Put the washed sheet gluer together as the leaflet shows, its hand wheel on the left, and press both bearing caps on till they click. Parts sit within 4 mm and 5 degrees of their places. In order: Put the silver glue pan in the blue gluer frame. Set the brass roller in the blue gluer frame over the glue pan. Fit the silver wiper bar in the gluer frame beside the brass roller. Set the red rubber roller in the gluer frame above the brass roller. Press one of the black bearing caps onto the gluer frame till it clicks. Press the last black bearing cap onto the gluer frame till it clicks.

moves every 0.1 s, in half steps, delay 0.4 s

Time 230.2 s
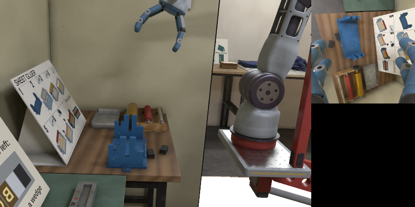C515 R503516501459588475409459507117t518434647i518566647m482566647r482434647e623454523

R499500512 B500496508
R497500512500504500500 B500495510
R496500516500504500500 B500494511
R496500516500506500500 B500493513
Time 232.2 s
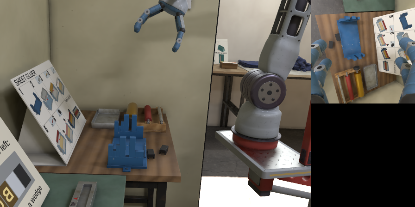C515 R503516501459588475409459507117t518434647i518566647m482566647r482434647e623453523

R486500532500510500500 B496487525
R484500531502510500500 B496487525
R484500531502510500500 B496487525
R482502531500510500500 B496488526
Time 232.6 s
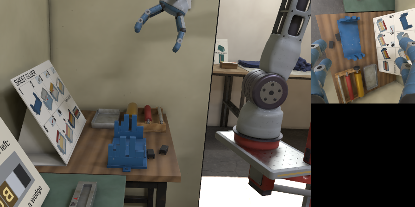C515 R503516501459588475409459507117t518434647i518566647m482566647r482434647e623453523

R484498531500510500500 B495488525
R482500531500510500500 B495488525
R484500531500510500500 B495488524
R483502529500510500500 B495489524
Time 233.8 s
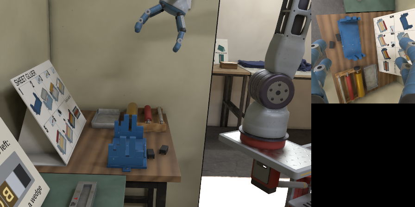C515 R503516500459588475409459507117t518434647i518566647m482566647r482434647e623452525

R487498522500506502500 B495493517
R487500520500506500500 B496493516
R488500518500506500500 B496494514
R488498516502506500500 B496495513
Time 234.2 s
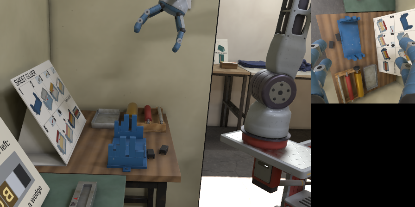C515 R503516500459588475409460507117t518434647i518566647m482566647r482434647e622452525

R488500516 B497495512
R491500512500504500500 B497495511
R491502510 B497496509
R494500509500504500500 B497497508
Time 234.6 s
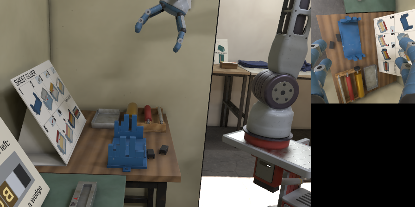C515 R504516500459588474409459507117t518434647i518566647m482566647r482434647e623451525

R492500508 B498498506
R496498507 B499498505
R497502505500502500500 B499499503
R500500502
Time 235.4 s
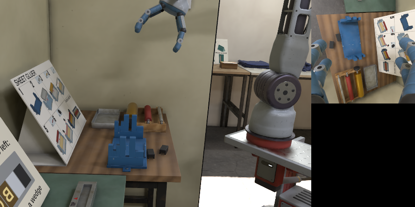C515 R504516500459588475409460507117t518434647i518566647m482566647r482434647e623451526

hold
R500502500
R500508500e500508498
R498516500e499518498
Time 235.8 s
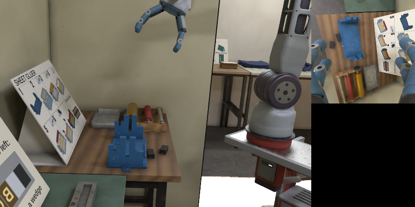C515 R504516500459588475409459507117t518434647i518566647m482566647r482434647e623451526

R499528498e499530496
R500538500e499538494
R500548500e499542494
R500552500e499542494
R500548500e499542496
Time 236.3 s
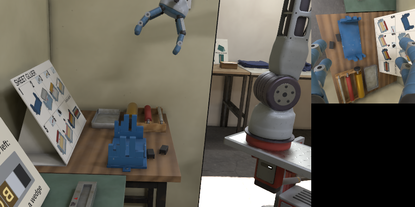C515 R503518500459588475409459507117t518434647i518566647m482566647r482434647e622453526

R500542500e501542496
R500540500e501542496
R500542500e501542496
R502544500e501542496
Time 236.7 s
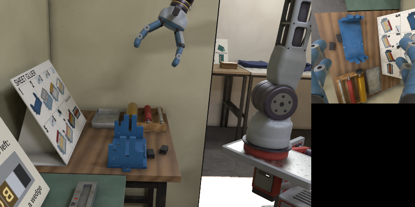C515 R503529500459588475409459507117t518434647i518566647m482566647r482434647e622461525

R502540500e500542498
R500540500e500542498
R500542500e500542498
R500542500e500542498
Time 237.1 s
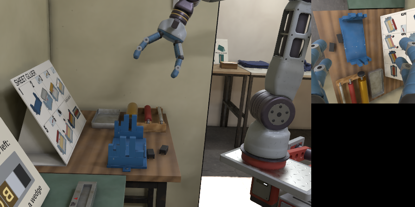C515 R503538500459588475409459507117t518434647i518566647m482566647r482434647e622470524

R501540502e502542499
R501540502e502542500
R500542500e500542500
R500542500e500542500
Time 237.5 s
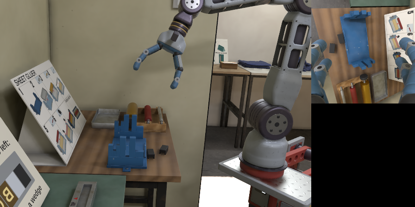C515 R503547500459588475409459507117t518434647i518566647m482566647r482434647e622479523

R500540500e500542502
R500540500e500542502
R500540500e500542502
R500536500e501542502
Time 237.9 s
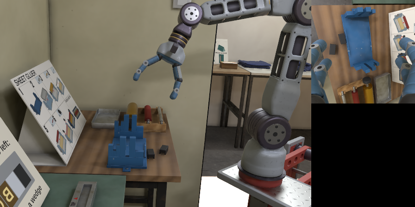C515 R504556500459588475409459507117t518434647i518566647m482566647r482434647e623488523

R500526500e501538502
R500514500e500522502
hold
R500500500
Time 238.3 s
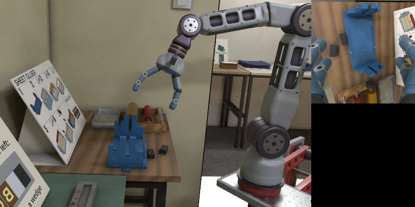C515 R504564500459588475409459507117t518434647i518566647m482566647r482434647e623497523

hold
hold
R487506522503500497500
R468512548504500493500
R449518576507498489500
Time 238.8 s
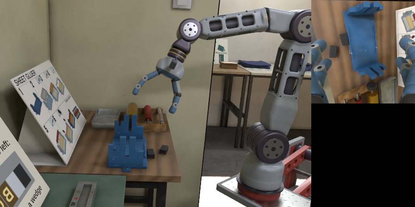C515 R504567500459588475409459507117t518434647i518566647m482566647r482434647e623502524

R439520594510498486500
R432524603510498484500
R429526607512498484500
R429526609512500484500
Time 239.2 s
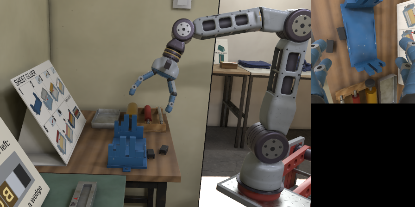C515 R499568507462590476407463506117t518434647i518566647m482566647r482434647e619502523

R429524607511500486500
R431524607511498486500
R431524607512498484500
R429526609512500484500
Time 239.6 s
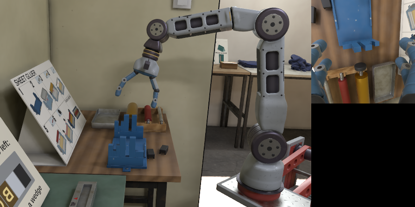C515 R485573529474595483404473501117t518434647i518566647m482566647r482434647e598502524

R429526607512500484500
R430526605511498486500
R433526599511498486500
R444524588509500488500
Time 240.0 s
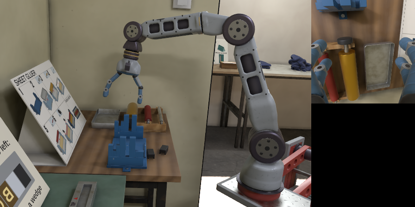C515 R471578553485598490401485499117t518434647i518566647m482566647r482434647e574508532

R455524569508500492500
R471526544505500495500
R485526521
R494516507
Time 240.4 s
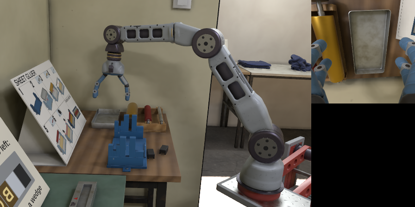C515 R457584575496600497400496497117t518434647i518566647m482566647r482434647e551522543

hold
hold
hold
R501514494
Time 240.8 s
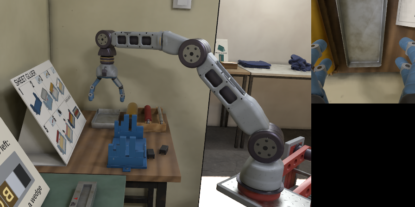C515 R452588583500600499400500497117t518434647i518566647m482566647r482434647e540532550

R502532490
R502548492
R500556498
R500558500
R500556500
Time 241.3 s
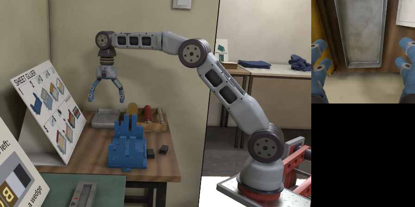C515 R452590583500600500400500497117t518434647i518566647m482566647r482434647e540532549

R500544500
R500530500
R500514500
hold
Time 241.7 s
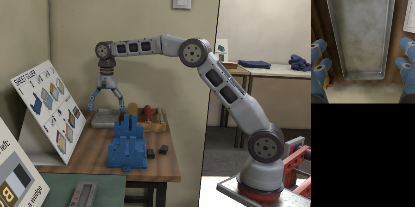C515 R452601582500600500400500497117t518434647i518566647m482566647r482434647e541531549

hold
Rt500503500i500499500m500499500r500501500
Rt500506500i500496500m500496500r500504500
Ri500493500m500493500r500507500
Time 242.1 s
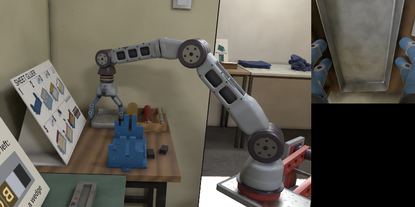C515 R452608582500600500400500497117t518434647i518566647m482566647r482434647e540532549

Ri500491500m500491500r500509500
Rt500497500i500497500m500497500r500503500
Ri500497500m500501500r500498500
Rt500504501i500492501m500492501r500508501
Rt500513501i500482501m500481501r500520501
Rt500519502i500473501m500472501r500529501
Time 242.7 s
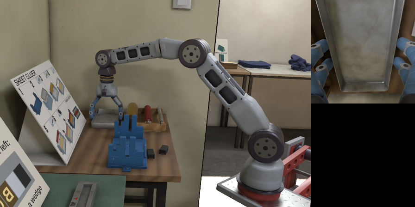C515 R452608582500600500400500497105t518439647i518560647m482560647r482440647e540532549

Ri500474500m500474500
hold
Rt500515501
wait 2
R500476500
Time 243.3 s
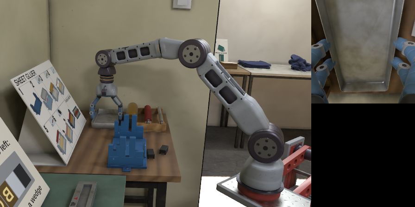C515 R452608582500600500400500497101t518440648i518557647m482557647r482441647e540532549

R500448500
R500412498
R504392493
R514390466
R525408436
R536438410
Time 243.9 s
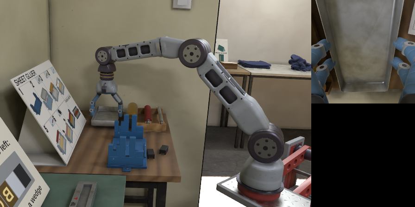C515 R452603582500600500400500497100t518440647i518557647m482557647r482441647e540531549

R541466395
R546484385
R548492384
R548496384
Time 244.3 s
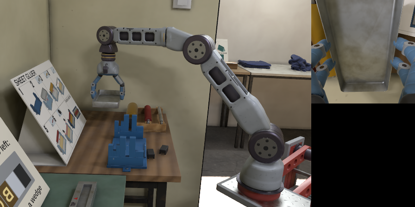C515 R455582575499600500400499497100t518440647i518557647m482557647r482441647e545527545

R546496384
R546496384
R548496386
R545498387
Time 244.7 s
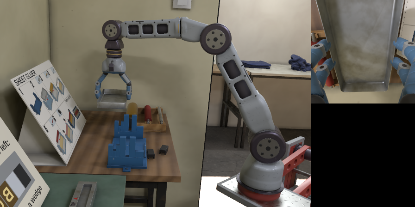C515 R464578551499600500400499497100t518440647i518557647m482557647r482441647e557516533

R544498391
R539498406
R530500425498502500500
R520508449
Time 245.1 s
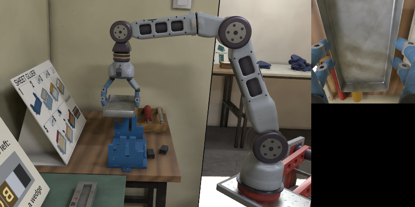C515 R474577526499600500400499497100t518440647i518557647m482557647r482441647e569510524

R511512472
R505508489
hold
hold
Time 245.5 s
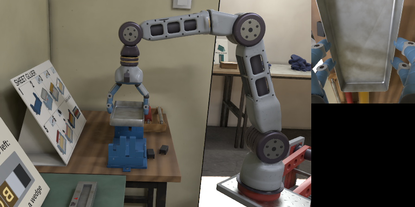C515 R482578506499600500400499498100t518440647i518557647m482557647r482441647e576507518

hold
R500522500
R500544500
R500558500
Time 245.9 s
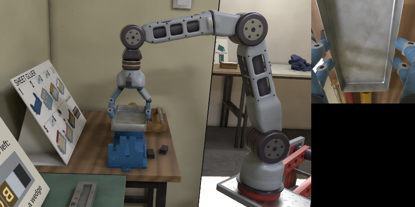C515 R484580502500600499400500498100t518440647i518557647m482557647r482441647e577507517

R500560502498498500500
R500564502
R501560502
R502550500
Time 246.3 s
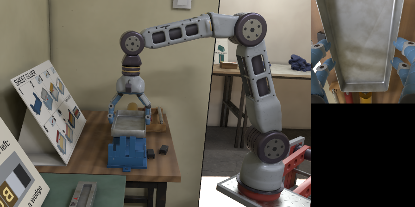C515 R484586502500600499400500498100t518440647i518557647m482557647r482441647e576507517

R500536500
R500516500
hold
hold
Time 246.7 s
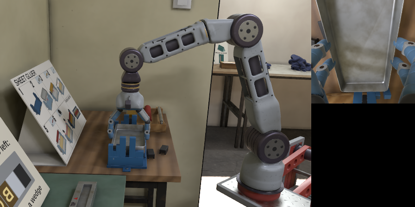C515 R483598502500600498400500497100t518440647i518557647m482557647r482441647e573508517

R500498500
hold
R500502500
R499504498
R499504498
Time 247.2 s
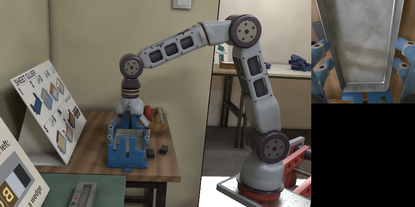C515 R484603502500600498400500497100t518440647i518557647m482557647r482441647e572509517

R499504498
R500504500
R500506500
R500506500
R500508500
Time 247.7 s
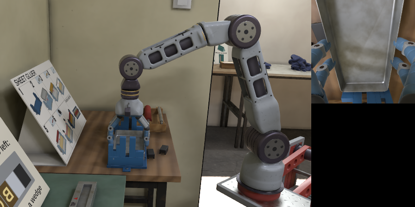C515 R483604502500600498400500497100t518440647i518557647m482557647r482441647e571509517

hold
R500500500
hold
hold
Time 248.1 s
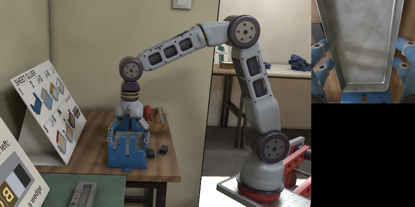C515 R483605502500600498400500497100t518440647i518557647m482557647r482441647e571509517

R500502500t500507501i500487501m500487501r500514501
Rt500501500i500500501m500500501r500500501
Rt500499500i500501500m500501500r500499500
hold
Rt500499500i500501500m500501500r500499500
hold
Rt500495500i500505500m500505500r500495500
Rt500494500i500507500m500507500r500494500
hold
Ri500504500r500498500
hold
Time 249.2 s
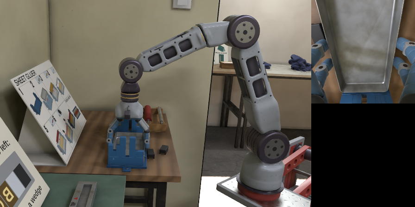C515 R483606502500600498400500497105t518438647i518559647m482560647r482438647e570509516

Rt500501500
hold
hold
R500472500t500502500r500501500
R500442502t500505500i500496500m500496500r500505500
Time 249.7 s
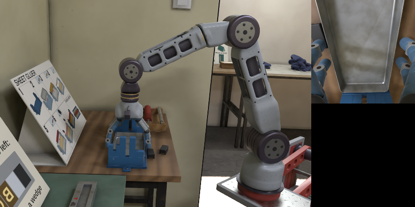C515 R483606502500600498400500497119t518432647i518567647m482567647r482432647e570509516

R499410514t500508500i500493500m500493500r500508500
R498400534t500510499i500490499m500490499r500510499
R496416571t500508499i500490499m500490499r500511499
R495448606t500506500i500490500m500490500r500511500
R495476626t500505500i500490500m500490500r500511500
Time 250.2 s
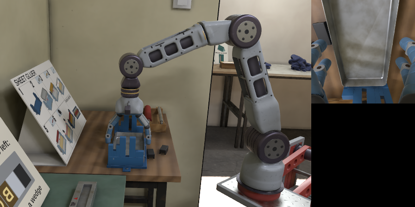C515 R483600502500600498400500497116t518435647i518566647m482566647r482434647e572508517

R495492632t500505500i500489500m500489500r500511500
R493500632502500500500t500506500i500489500m500488500r500512500
R493502632t500507500i500490500m500495500r500505500
R493504632t500508500i500495500m500495500r500505500
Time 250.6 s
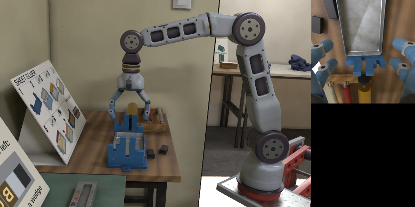C515 R483583516500600498400500497093t518445646i518554647m482554646r482447646e576507521

R495502632504500501500t500508500i500496500m500496500r500503500
R496504631t500498500i500497500r500504500
R495506624501500502500t500504500i500488499m500487499r500512499
R495514608t500503500i500499500m500499500r500501500
